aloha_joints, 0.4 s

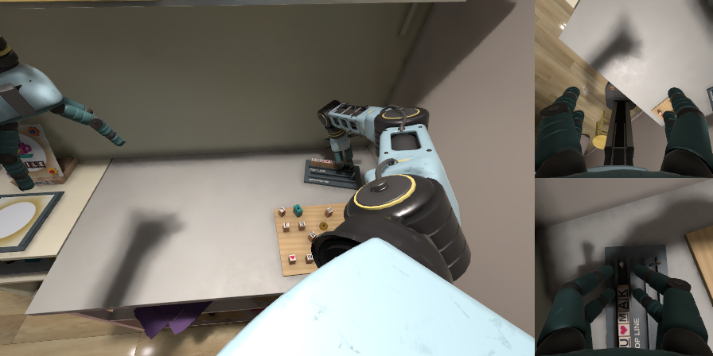R joints 44 76 -69 51 74 -80 -143, 283 -712 872, -40 -24 -89, -51 86 0, 26, tips 19 -21 131, 19 21 131, -19 21 131, -19 -20 131. L joints 122 -4 -106 48 -54 98 -39, 514 -31 1225, 0 0 -100, 0 -100 0, 112, tips 19 66 131, 19 -66 131, -19 -66 131, -19 66 131. Torso joints 762. Base. Camera 107 -61 1459, 44 -48 -76, -74 -68 0
[2.127, -0.075, -1.853, 0.846, -0.949, 1.715, -0.684, 1.00, 0.019, 0.066, 0.131, 0.019, -0.066, 0.131, -0.019, -0.066, 0.131, -0.019, 0.066, 0.131, 0.774, 1.334, -1.210, 0.882, 1.288, -1.404, -2.488, 0.23, 0.019, -0.021, 0.131, 0.019, 0.021, 0.131, -0.019, 0.021, 0.131, -0.019, -0.020, 0.131, 0.762, 0.000, 0.000, 0.000]

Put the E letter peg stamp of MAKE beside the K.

[2.127, -0.076, -1.853, 0.845, -0.949, 1.715, -0.684, 1.00, 0.019, 0.066, 0.131, 0.019, -0.066, 0.131, -0.019, -0.066, 0.131, -0.019, 0.066, 0.131, 0.716, 1.467, -1.172, 0.977, 1.498, -1.444, -2.246, 0.23, 0.019, -0.021, 0.131, 0.019, 0.021, 0.131, -0.019, 0.021, 0.131, -0.019, -0.021, 0.131, 0.762, 0.000, 0.000, 0.000]
